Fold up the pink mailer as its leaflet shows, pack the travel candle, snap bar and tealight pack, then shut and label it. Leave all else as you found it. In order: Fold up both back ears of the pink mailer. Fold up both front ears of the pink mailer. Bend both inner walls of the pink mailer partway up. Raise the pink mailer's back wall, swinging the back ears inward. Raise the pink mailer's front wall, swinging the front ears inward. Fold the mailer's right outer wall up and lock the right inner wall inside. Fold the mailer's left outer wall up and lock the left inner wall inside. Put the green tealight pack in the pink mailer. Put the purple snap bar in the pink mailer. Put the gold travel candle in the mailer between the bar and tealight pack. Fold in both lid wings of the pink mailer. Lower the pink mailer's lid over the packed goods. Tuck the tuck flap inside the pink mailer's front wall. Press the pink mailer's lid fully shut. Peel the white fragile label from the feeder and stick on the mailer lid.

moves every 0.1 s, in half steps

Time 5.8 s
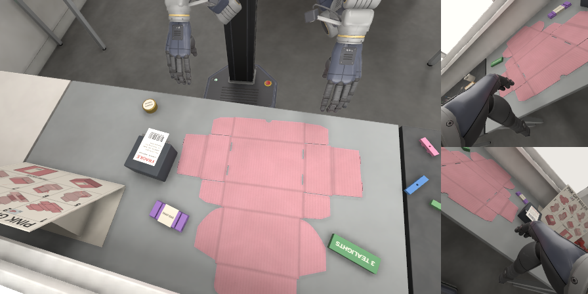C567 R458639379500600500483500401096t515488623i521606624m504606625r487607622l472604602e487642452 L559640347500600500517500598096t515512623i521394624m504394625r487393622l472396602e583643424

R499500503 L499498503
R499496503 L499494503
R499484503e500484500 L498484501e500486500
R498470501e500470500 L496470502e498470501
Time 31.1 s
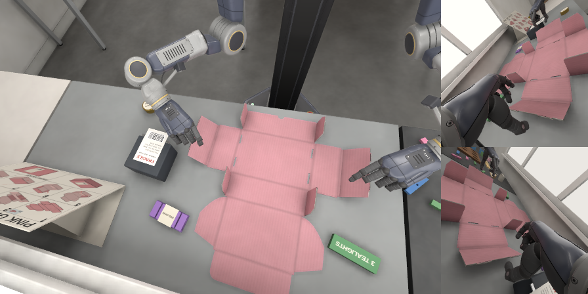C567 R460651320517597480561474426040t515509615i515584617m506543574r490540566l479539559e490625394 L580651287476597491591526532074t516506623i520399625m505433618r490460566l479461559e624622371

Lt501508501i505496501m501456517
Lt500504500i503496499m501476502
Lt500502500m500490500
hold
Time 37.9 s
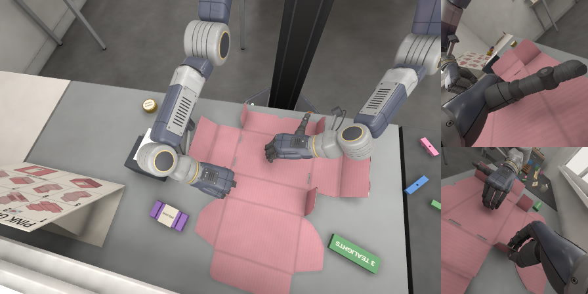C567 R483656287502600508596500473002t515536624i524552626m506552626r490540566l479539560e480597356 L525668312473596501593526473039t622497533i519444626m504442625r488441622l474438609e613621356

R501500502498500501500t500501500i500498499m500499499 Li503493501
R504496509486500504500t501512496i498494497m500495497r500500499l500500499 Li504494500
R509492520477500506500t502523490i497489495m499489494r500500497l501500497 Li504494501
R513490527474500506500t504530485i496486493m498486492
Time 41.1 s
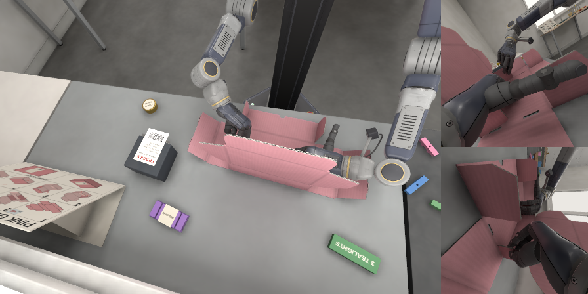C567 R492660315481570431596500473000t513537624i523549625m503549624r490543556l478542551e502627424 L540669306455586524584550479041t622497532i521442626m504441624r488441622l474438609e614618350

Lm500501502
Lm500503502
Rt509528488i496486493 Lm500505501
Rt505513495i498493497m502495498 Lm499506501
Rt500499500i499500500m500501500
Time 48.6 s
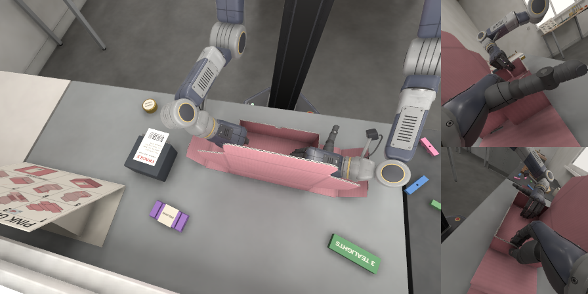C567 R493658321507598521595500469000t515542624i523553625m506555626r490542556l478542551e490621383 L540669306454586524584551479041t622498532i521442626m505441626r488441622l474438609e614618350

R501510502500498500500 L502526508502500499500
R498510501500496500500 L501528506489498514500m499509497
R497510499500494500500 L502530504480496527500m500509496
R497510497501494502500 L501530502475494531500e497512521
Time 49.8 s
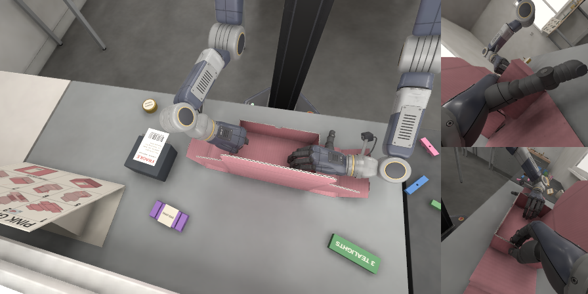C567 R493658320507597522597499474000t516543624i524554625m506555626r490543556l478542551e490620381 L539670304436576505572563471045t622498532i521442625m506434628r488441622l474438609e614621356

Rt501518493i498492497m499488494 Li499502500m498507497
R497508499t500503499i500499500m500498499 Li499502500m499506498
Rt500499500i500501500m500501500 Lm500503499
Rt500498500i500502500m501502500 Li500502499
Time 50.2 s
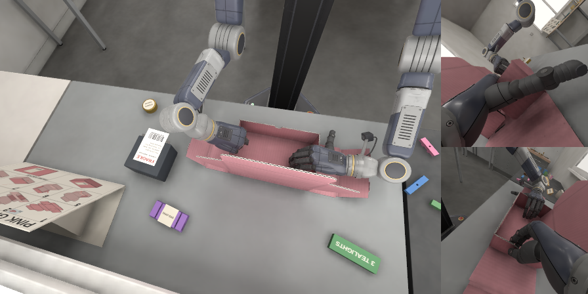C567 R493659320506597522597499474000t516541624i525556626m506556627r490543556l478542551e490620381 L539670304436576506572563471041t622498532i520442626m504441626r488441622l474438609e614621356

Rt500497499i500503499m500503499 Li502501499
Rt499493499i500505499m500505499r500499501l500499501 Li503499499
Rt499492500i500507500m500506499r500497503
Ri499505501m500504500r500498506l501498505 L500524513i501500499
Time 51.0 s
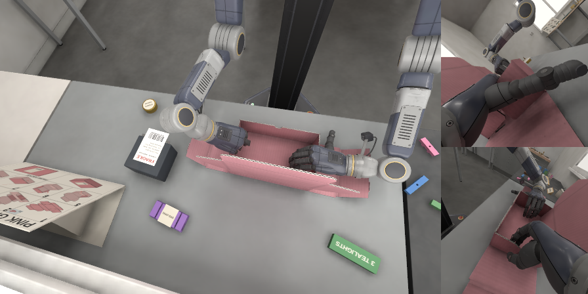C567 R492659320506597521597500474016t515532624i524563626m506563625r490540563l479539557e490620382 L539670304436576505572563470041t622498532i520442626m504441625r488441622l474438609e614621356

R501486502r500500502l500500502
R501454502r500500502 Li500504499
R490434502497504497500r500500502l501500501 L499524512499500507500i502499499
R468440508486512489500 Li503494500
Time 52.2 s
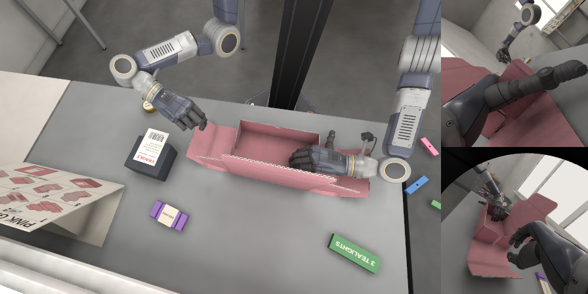C567 R466641326537589475575455451016t515532624i524563626m506563625r490540566l479539560e485623389 L539670304435576506572563470042t622498532i521441626m504441625r488441622l474438609e614620356

Li500503498
Li500504498
hold
R503500503 Li501503500
hold
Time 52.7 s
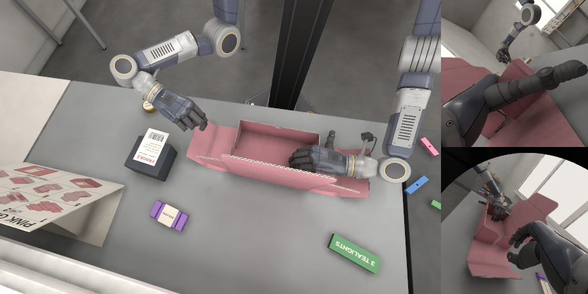C567 R466641326537590476575456451016t515532624i524563626m506563625r490540566l479539560e485623389 L539670304435576505572563470041t622498532i521442625m504441625r488441622l474438609e614621356

R505500502
Li500502500
Li499501500
R498500501t500501501i500497500m501498500
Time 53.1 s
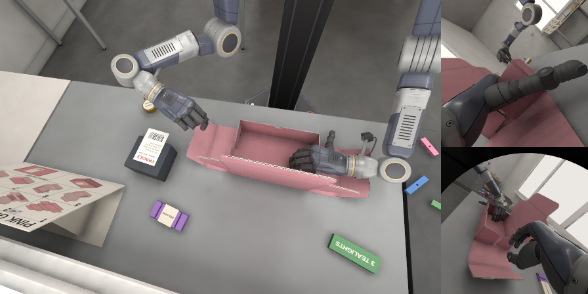C567 R467641326537590476575456451016t515532624i524563626m506563625r490540566l479539560e486623390 L539670304435576505571564470041t622498532i521443626m504441625r488441622l474438609e614621356

R471506509496504495500t500504501i500493500m501495500 L500526513503500505500i498499500
R436516519491508486500t500505500m500495500e461490501 L500526513504500505500
R424528522490508483500t500507499i500493499m500494499e447488505 L497526512506500504500i499498500
R431538519489508485500t500506499i500493499m500494499 L497526512509500505500i501498500
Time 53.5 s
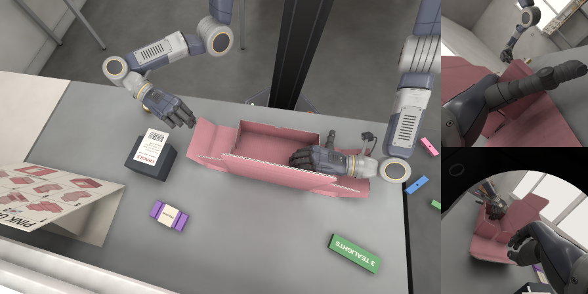C567 R456644329543585469569447451004t515537625i524555626m506557625r490540566l479539560e479621390 L539670304436576507572563472041t622498532i519442625m504441625r488441622l474438609e614620355

R457554511493506490500m500495500 L499526512510500507500i502499500
R484568503t500504500m500496500 L498526510511500506500
R499576498t500503499i499498499m500499499 Li500501500
R505576496t501514495i498493497m499494497r500500498l500500498 Li500501500
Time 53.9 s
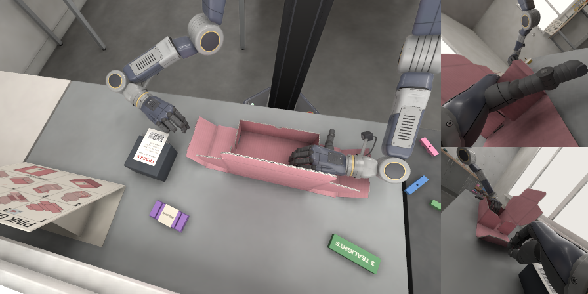C567 R450658331547582466565442451000t515541624i524551625m507552625r490540566l479539560e473619390 L539670304435576508572564474042t622498532i521441625m504441625r488441622l474438609e613620355

R516558492t502522490i497489495m499490494r500500497l500500497
R534536488501498502500t501512496i498493498m499494498r500500497l501500497
R546520485500494500500t500502499i499498499m500499500r500500497l501501497
R551508485500494500500t500501500i499499500m500500501r500500497
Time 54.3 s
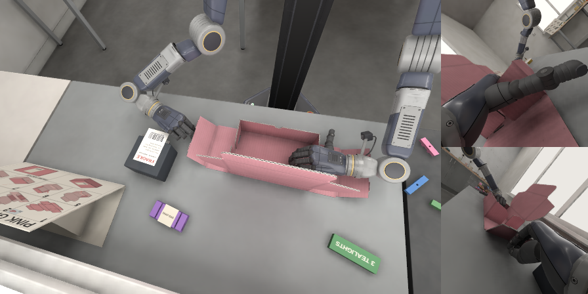C567 R456667329547582466566442452000t515543624i524550625m506550624r490540562l479540556e475620391 L539670304435576507572564474042t622498532i521442625m504441625r488441622l474438609e613620355

R546504485500494500500t501501499m500501500r500500497l500500498
R538504487500496500500r500501498l500500498
R528500489499494498500l500500499
R523492494498494496500t500503500i499498499m500499500r500501500
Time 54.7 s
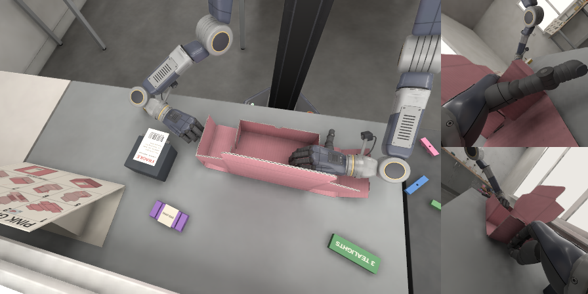C567 R465667327549581468568442455000t515542623i524550626m506551624r490541560l479540554e480622391 L539670304435576507572564474042t622498532i521442625m504441625r488441622l474438609e613620355

R519484493495492494500l500500501
R513476494493490490500
R512472492493486485500
R514470491492482484500
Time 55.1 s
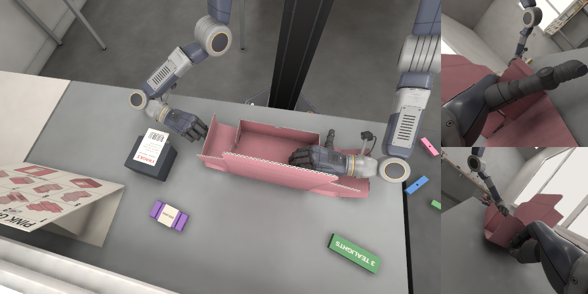C567 R468662326557576468566435463000t515542624i524550625m506550625r490541560l479540555e478621389 L539670304435576507572564474042t622498532i521441625m504441625r488441622l474438609e613620355

R510478493494486487500
R505492496497494495500
hold
Rt501503498
hold
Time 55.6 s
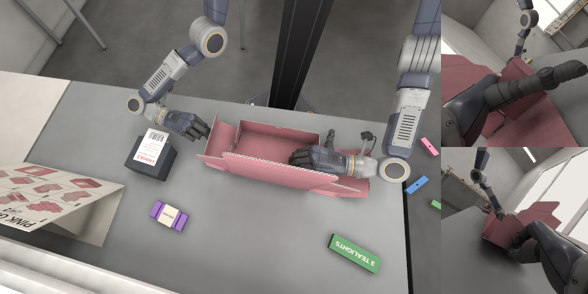C567 R469659325563572470565430470000t515542624i523549625m506550625r490541560l479540555e476619386 L539670304435576507572564474042t622498532i521441626m504441625r488441622l474438609e613620355

L498528510511504506500
L500530509513504509500
L499530507516502510500
L499532507518502511500
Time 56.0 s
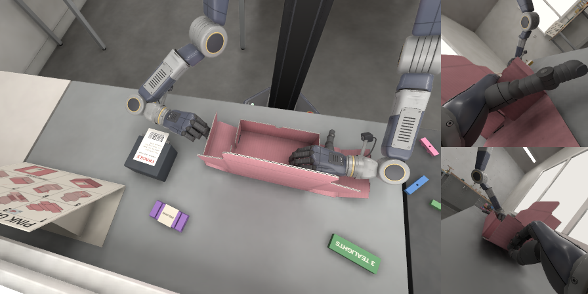C567 R469659325563571470565430470000t515541624i523549625m506550624r490541560l479540555e476619386 L539670304433574509570567474042t622498532i521441626m504441625r488441622l474438609e613620354

L499534507
L499536507517504508500
L495534509
R502506490 L490504493501504506500
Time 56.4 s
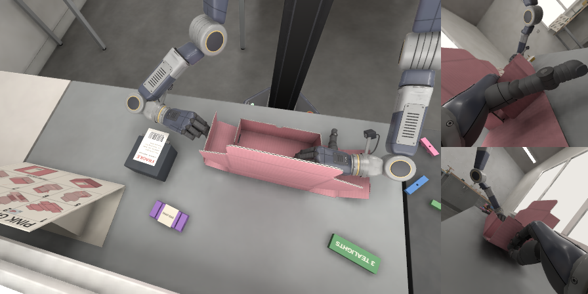C567 R469659326563571470565430470000t515541624i523549625m506550624r490541560l479540555e476619387 L542670303435576505573565477044t622498532i521439626m504439626r488441622l474438609e614620356

hold
L501506506
hold
hold
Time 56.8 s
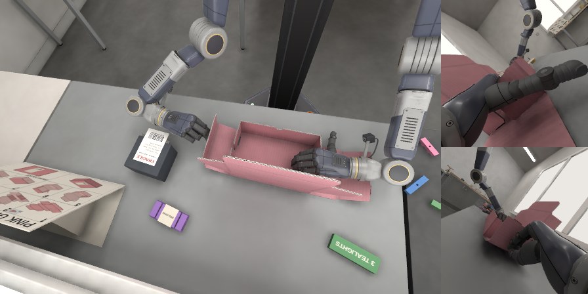C567 R469659325563572470565430470000t515541624i523549625m506550624r490541560l479540555e476619386 L540669302432573506570567476042t622498532i521441626m504441625r488441622l474438609e614620355

hold
hold
R504500498499500498500 L501510511507502501500
R506498495498500496500 L500510513511506499500
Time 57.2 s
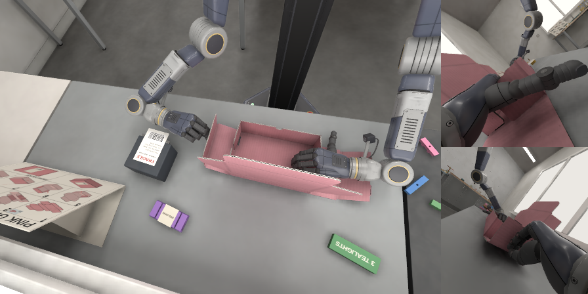C567 R469659325564571470564430470000t515541624i523549625m506550624r490541560l479540555e476619386 L540669302432573508570568477042t622498532i521441626m504441625r488441622l474438609e613620354

R507498492498500496500 L500510515513506499500
R507500492498500496500i501500500 L500512515513506499500
R507500492498500496500 L500520513511504499500
R509500491497500497500i501501501 L500530513511502499500
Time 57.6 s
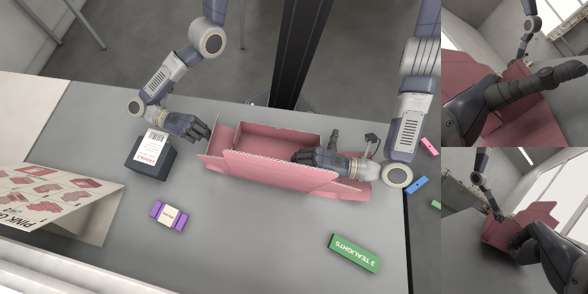C567 R470658323566569469562428471000t515541624i524548624m506550625r490541560l479540555e475618385 L540669304434574515570568478042t622498532i521441626m504441625r488441622l474438609e613619352

Rt500503499i500502501
L499530512
hold
hold
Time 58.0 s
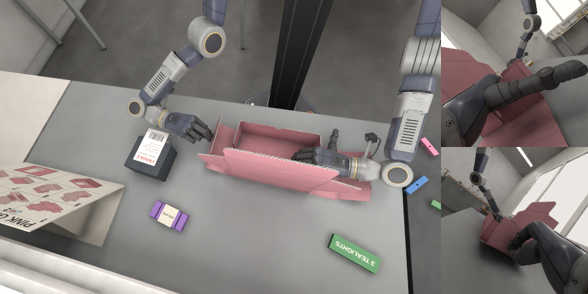C567 R470658323566568468562427472000t514541624i523547624m506550625r490541560l479540555e475618385 L541670304435575514571567478042t622498532i521441626m504441625r488441622l474438609e613619352

R505502497
hold
R507498497502498499500t501502499i501503501m500501500r500500501
R511488495502492499500t500493500i503512502m501509501r500500502l500500502
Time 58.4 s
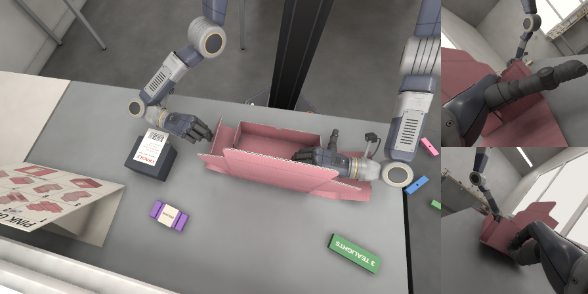C567 R471658323566568469562427472000t514540624i523548624m506551625r490541560l479540555e475618385 L541670304435575514571566477042t622498532i521441626m504441625r488441622l474438609e613619353

R518478492500486500500t500481501i504523503m500516501l501499503
R530472488500486500500t500475501i503526502m500524501r500500502l501498503
R538472487500486500500t500482500i501522501m500518500r500500502l500499503e512504501
R542476487500488500500i500518499r500500502l500500502e513506505
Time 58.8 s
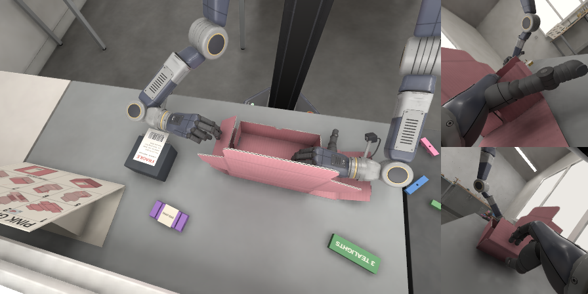C567 R476652321569568475564427478039t514518625i526570626m506574626r490541563l479538558e476618384 L541670304435575514571566477042t622498532i521441626m504441625r488441622l474438609e613619353

R546478485501490502500i499514498r500500502
R550476484501490502500t501499500i497511498m500501500r500500502
R551474483502492504500t501500500i498502499
R550474484503496505500i499496501r500499501
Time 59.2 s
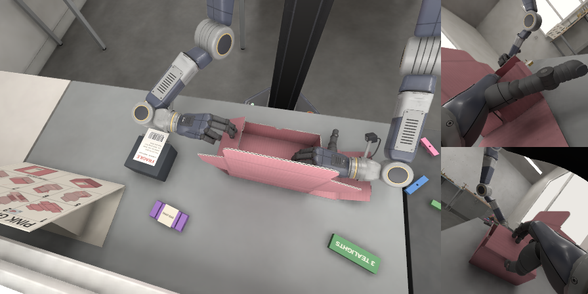C567 R486647318569570481567428482051t515514624i523584624m506576625r490541565l479539559e481619384 L541670304435575514571566477042t622498532i521441626m504441625r488441622l474438609e613619353

R546482485502500510500t501504500i500497501m500499500
R536504488505500515500t501510499i500496501m500496499r500500499l500500499
R525522493505500520500r500500497l500501498
R517528494506500522500l500500497
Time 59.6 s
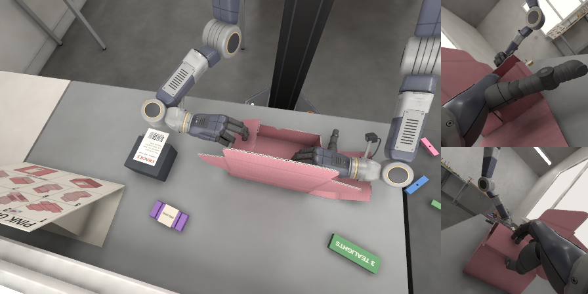C567 R494647316561578484575437481040t515521623i523579625m506574624r490540565l479539558e486621386 L541670304435575514571566478042t622498532i521441626m504441625r488441622l474438609e613619353

R509530496506500523500t500504500i500498500m500497500r500500497l501500497
R505536497505500520500r500500497l501501498
R502536499504500514500t500501501m500498500l500501498
R497534499t500500501i500501500m500498500r500501498
